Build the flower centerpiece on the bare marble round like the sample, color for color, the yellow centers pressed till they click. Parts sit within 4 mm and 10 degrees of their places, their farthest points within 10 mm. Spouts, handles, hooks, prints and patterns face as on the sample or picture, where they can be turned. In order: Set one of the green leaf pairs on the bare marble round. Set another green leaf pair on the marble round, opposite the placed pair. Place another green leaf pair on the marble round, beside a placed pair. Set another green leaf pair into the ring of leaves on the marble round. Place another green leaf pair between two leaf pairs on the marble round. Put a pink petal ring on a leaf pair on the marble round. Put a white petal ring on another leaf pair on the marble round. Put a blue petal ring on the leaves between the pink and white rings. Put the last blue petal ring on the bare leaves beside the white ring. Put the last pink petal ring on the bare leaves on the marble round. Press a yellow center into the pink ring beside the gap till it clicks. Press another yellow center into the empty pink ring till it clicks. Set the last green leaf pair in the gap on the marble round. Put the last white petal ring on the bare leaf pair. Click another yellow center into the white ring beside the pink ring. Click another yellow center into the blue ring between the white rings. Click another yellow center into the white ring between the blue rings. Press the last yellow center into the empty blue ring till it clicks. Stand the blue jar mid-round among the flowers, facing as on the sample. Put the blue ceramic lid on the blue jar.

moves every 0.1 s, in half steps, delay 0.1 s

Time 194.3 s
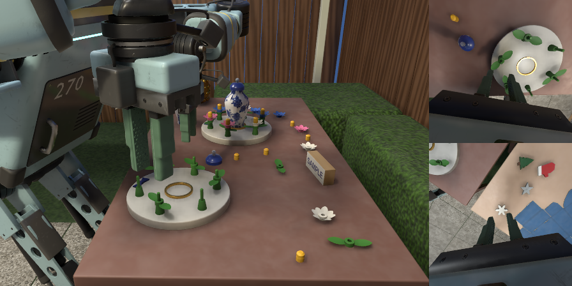C524 R483548340501600500579499438027e411514320 L486586453499600499468499405032e514522525

L568506517500538500500
L570508517500538500500
L569510519502538499500
L568510517501538497500
L566512518499538498500
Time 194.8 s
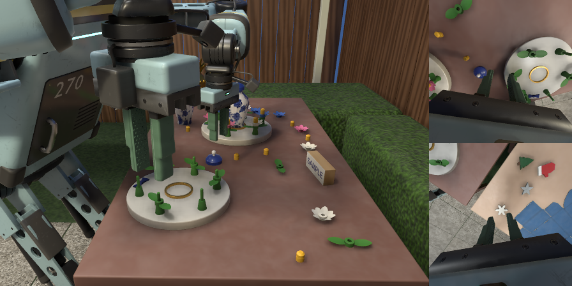C524 R483548340501600500579499438027e411514320 L504587458499600499438499422032e513522534

L568514517500538500500
L568516517500538500500
L568520517500538500500e498504512
L566524518499538498500e500504504
L565524516499538498500
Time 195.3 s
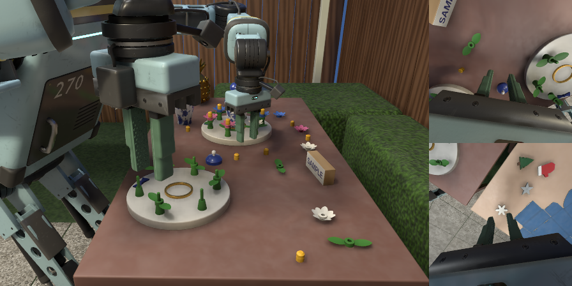C524 R483548340501600500579499438027e411514320 L523592462499600499415499448032e512524538

L563530515500538500500
L561536516500538500500
L557542513499538498500
L553548513499536498500
L539550510502530499500
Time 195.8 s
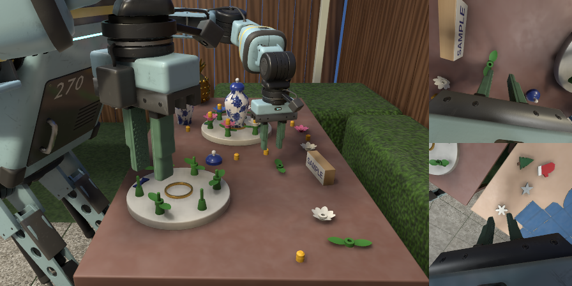C524 R483548340501600500579499438027e411514320 L541602466499600499401499484032e512530536

L522550506502522499500
L507534501499514498500
L503512501
L500500500
hold
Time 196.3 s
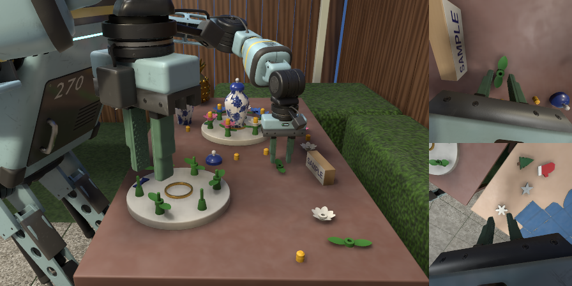C524 R483548340501600500579499438027e411514320 L545610468500600499400500499032e512534534

L500500500
L500508500
L500520500
L500524500
L500518500e501502493
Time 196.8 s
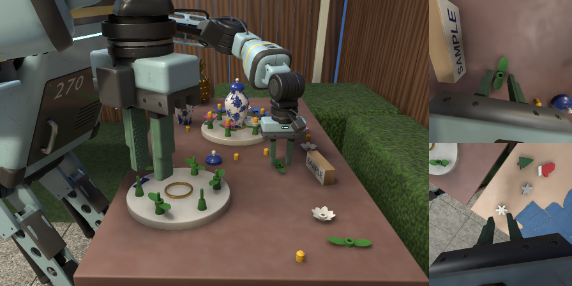C524 R483548340501600500579499438027e411514320 L545613468500600499400500498032e512535534

L500510500
L500504500
hold
L500500500500498500483
hold
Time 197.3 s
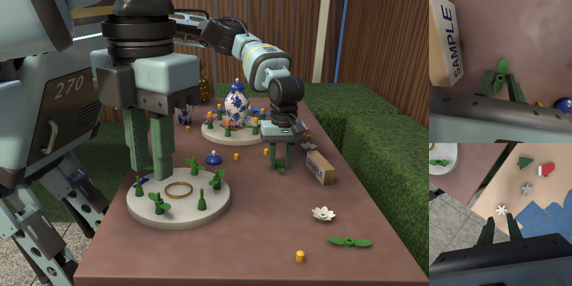C524 R483548340501600500579499438027e411514320 L545615468500600499400500498031e512536533

L500500500500500500500
hold
hold
L500500500500500500496
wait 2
L500486500
L497468499
L481446491500504500500
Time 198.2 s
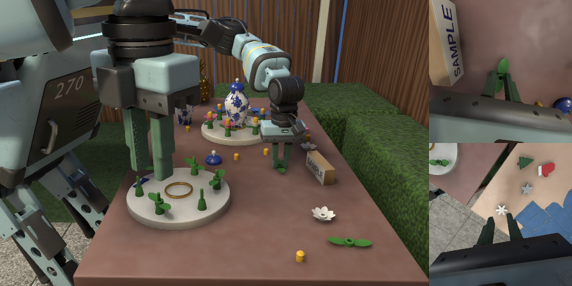C524 R483548340501600500579499438027e411514320 L545614468500600499400500498018e512535534

L459434480500508500500
L440430471500510500500
L427438465501510502500e503464497
L417454461501510502500e504470483
L411470457501512502500
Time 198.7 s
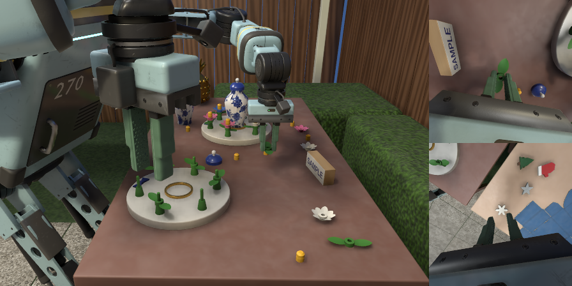C524 R483548340501600500579499438027e411514320 L531596461500600499400500505018e513525534

L406478457500512500500
L404484456500512500500
L405488455500510500500
L403492454501510502500e504494446
L405496455501512502500e502494441
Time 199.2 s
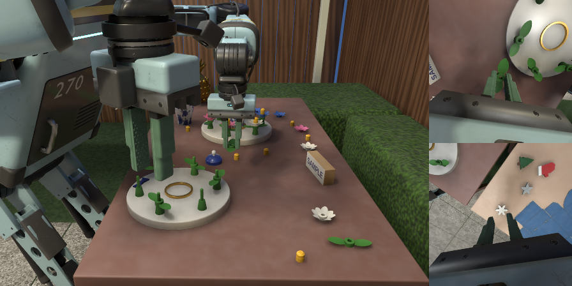C524 R483548340501600500579499438027e411514320 L505591449500600500401500516018e514524523

L405498455498512501500e498500438
L404500455498512501500e495504431
L404504456501512502500e492506423
L404506456501512502500
L403506454500512500500
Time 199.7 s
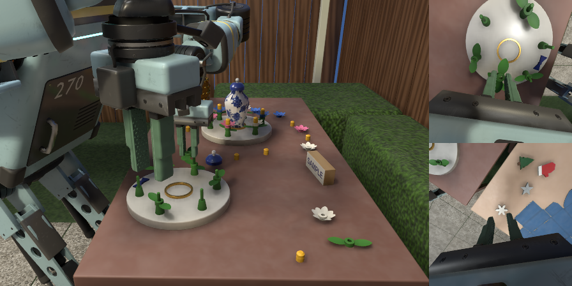C524 R483548340500600500579500438027e411514320 L482592439500600500403500526018e513524508

L405508455500510500500
L411510457498510501500
L433516469498508501500
L457522481
L479516491500502500500
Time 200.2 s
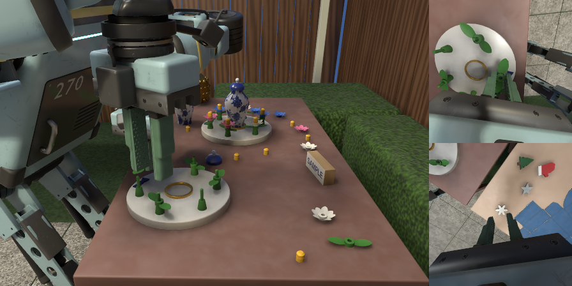C524 R483548340501600500579499438027e411514320 L459594428500600500406500535018e507528487

hold
hold
hold
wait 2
L500502500
L502506499
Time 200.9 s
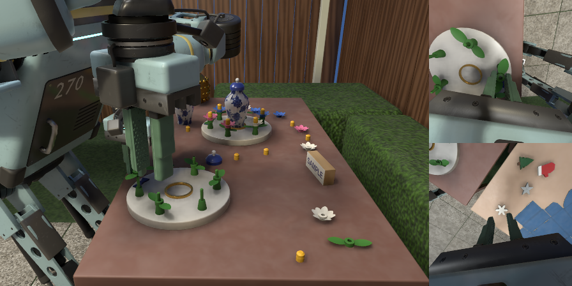C524 R483548340501600500579499438027e411514320 L456596427500600500407500536018e506530485

L502510499
L500510500
L500510500
L500512500
L500512500
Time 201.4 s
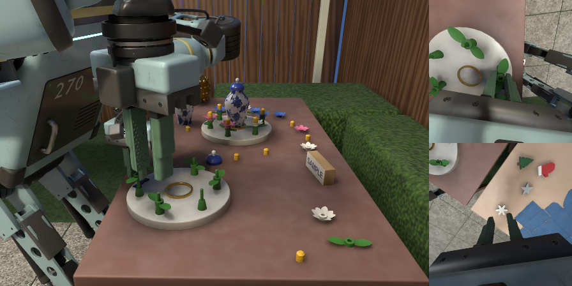C524 R483548340501600500579499438027e411514320 L456599427500600500407500536018e505531485

L500512500
L500512500e499500498
L500512500
L500510500
L500512500
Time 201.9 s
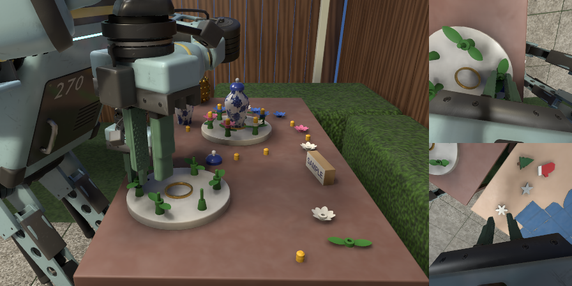C524 R483548340501600500579499438027e411514320 L456602427500600500407500536018e505532484

L500512500
L500512500
L500510500
hold
hold
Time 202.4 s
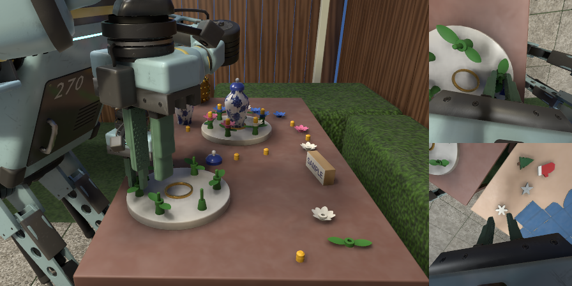C524 R483548340501600500579499438027e411514320 L456605427500600500407500536018e505534484

L500502500500500500510
L500502500500500500509
hold
hold
L500492500
L500468500
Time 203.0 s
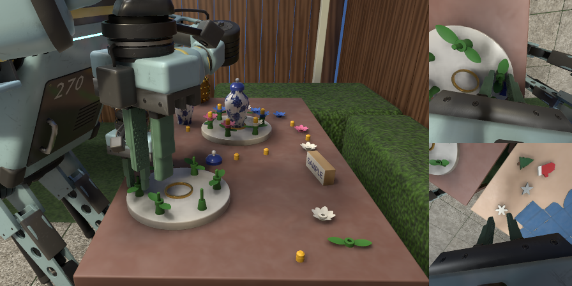C524 R483548340501600500579499438027e411514320 L456605427500600500407500536027e505534484

L505444507
L519436525
L533440547500500500536
L545444568e532456582
L552446578
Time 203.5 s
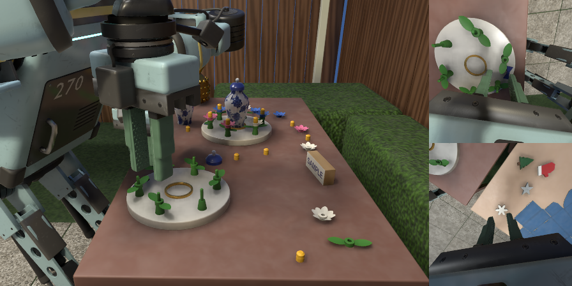C524 R483548340501600500579499438027e411514320 L461591434500600500407500536043e508526491

L552446583
L550446583
L548446584
L548448584
L546450585e489468615
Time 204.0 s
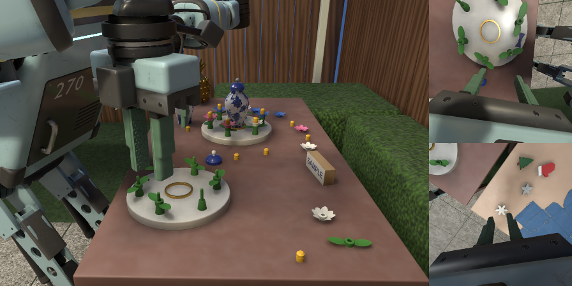C524 R483548340501600500579499438027e411514320 L475576456500600499407500536063e514517520

L543454588e480476619
L543458593e469482623
L542464597
L541474600
L539480601
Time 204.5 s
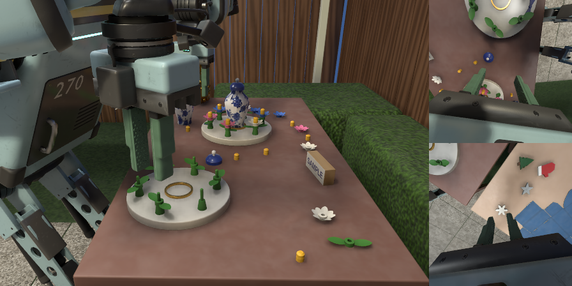C524 R483548340501600500579499438027e411514320 L486565481500600499407500536063e507511553

L535486605
L533492605
L529500607
L526506610
L522512610502498499500
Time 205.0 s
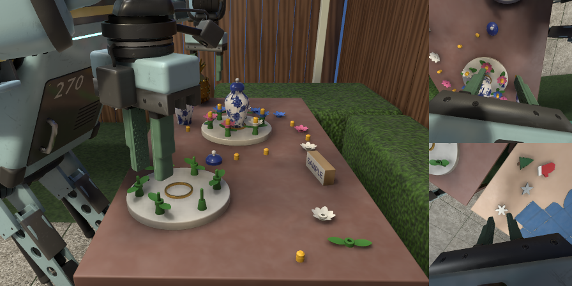C524 R483548340501600500579499438027e411514320 L495562509500600499407500536063e486516583

L517516610
L512522608
L508528607
L505530606e398520536
Re500496500 L501532606e403520527
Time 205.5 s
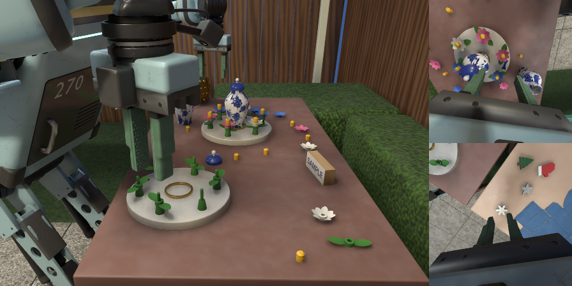C524 R483548340501600500579499438027e411514320 L499568538500600499406501535063e457522600

L499534607500500500500e406518517
L500534604e416512511
L499544602e429512506
L501554591
L501576571
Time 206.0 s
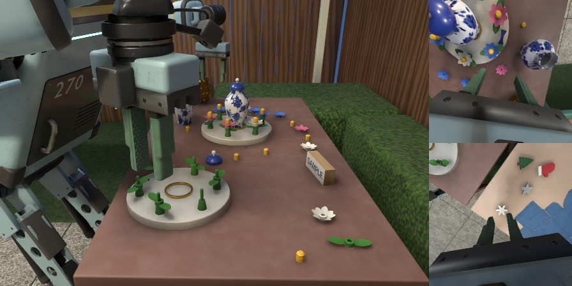C524 R483548340501600500579499438027e411513320 L499579566500600498406501535063e433527605

L502594547
L502602525e504502500
L501600513e513506501
L500580504
L499556503
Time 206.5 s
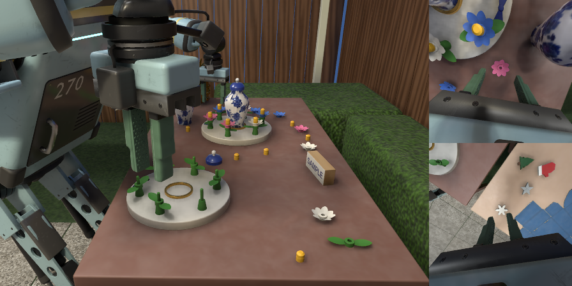C524 R483548340501600500579499438027e411514320 L500604575500600498406501535063e431527605

L500528500
hold
hold
L499498498
hold
L500504500
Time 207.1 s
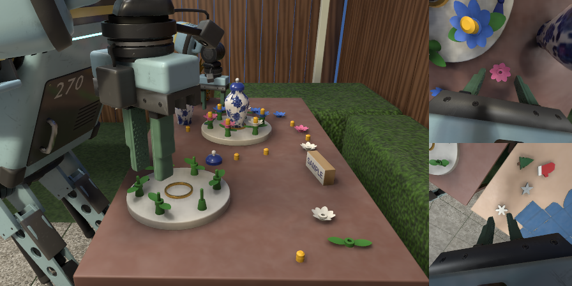C524 R483548340501600500579499438027e411514320 L499609575501600499406501535063e433526605

L501516502
L501526502
L500526500
L500520500
L500510500
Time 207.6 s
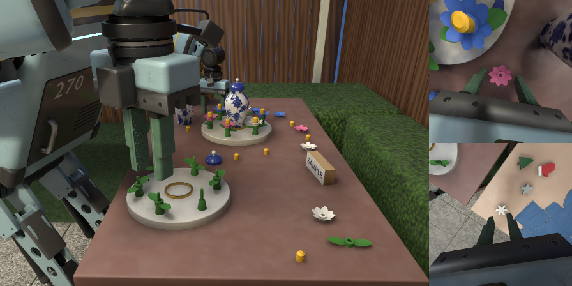C524 R483548340501600500579499438027e411514320 L500614575501600498406501535063e436526604

hold
hold
L500500500500500500484
hold
hold
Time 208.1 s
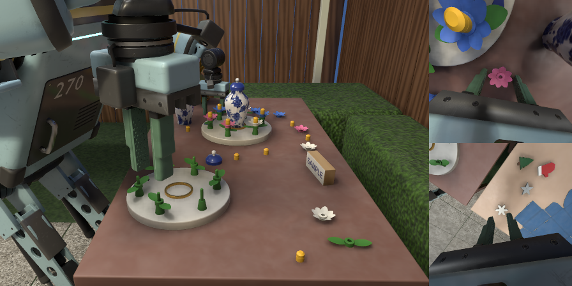C524 R483548340501600500579499438027e411514320 L500614575501600498406501535051e436526604

hold
hold
L500500500500500500497
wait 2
L500484500
L502466499e481506501
L500438496
L499414487
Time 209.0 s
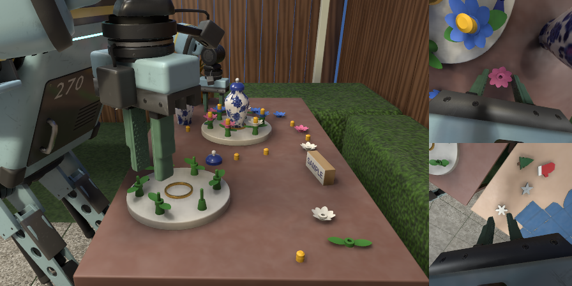C524 R483548340501600500579499438027e411514320 L500609575501600499406501535049e434527605

L497404471
L495408452e500502500
L493422431e517506499
Re497496499 L493436414e537500500
L492454404e558498500
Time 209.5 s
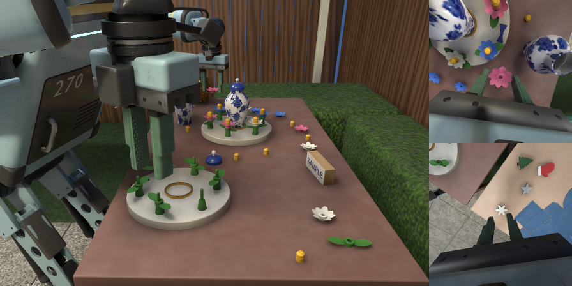C524 R483548340501600500579499438027e411513320 L498585560501600499406501535049e434527605

L497464398
L501468393
L506470394
L508474395
L508474395
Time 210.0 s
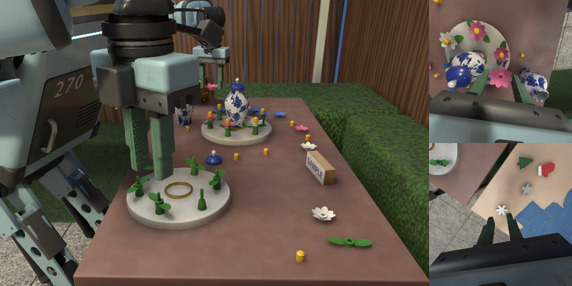C524 R483548340501600500579499438027e411513320 L498577535500600499406501535049e453524602

L503480393
L496488391
L485500391
L477508393e598480418
L469514394
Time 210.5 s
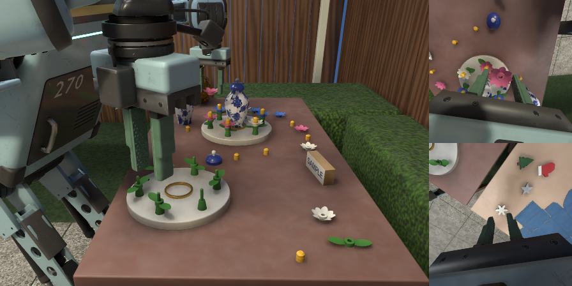C524 R483548340501600500579499438027e411513320 L496573507500600500406500535049e483519586

L465516400
L461520399
L457524401
L453526403e557506377
L453528407500502500500e546508375
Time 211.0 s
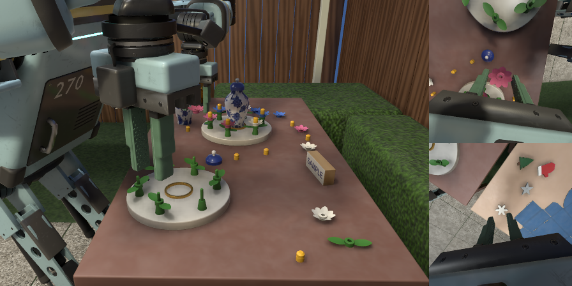C524 R483548340501600500579499438027e411514320 L485580477500600500406500535049e509518550

L451528408e534514373
L446528407e523520373
L445530410e511522376
L446528412e500526379
L445528410e493524384
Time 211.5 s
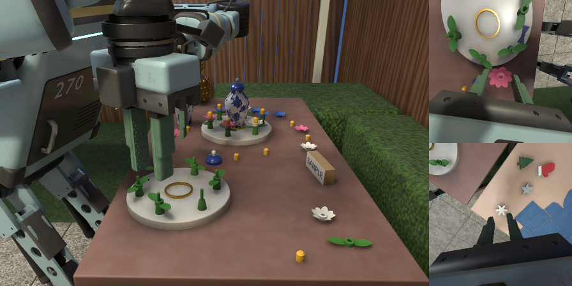C524 R483548340501600500579499438027e411514320 L472587455500600501407500536049e514522522

L445526408e483522386
L449524409e475520391
L453522413
L463524431498502501500
L476520452
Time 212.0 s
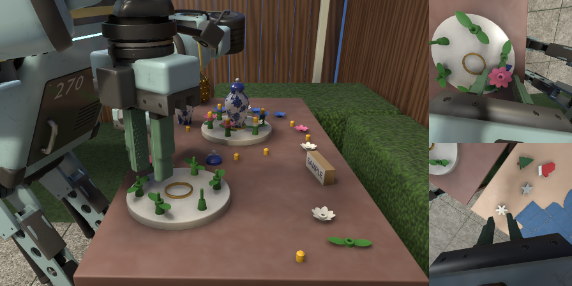C524 R483548340501600500579499438027e411514320 L458593431500600501407499536049e509528492

L488514477
hold
hold
hold
hold
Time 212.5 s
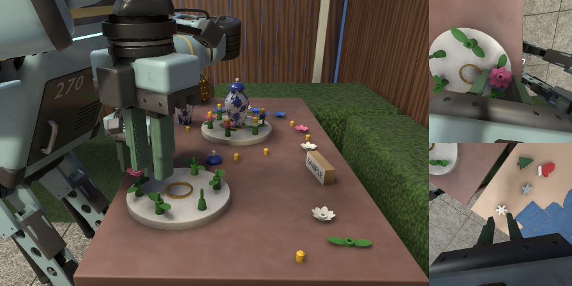C524 R483548340501600500579499438027e411514320 L456596427499600500407500536049e506531485

hold
L500502500
L500506500
L500508500
L500510500
L500512500
L500512500
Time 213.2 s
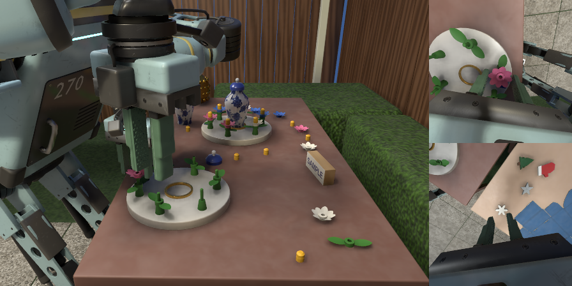C524 R483548340501600500579499438027e411514320 L456597427500600500407500536049e506532485

L500512500
L500512500
L500512500
L500512500
L500510500
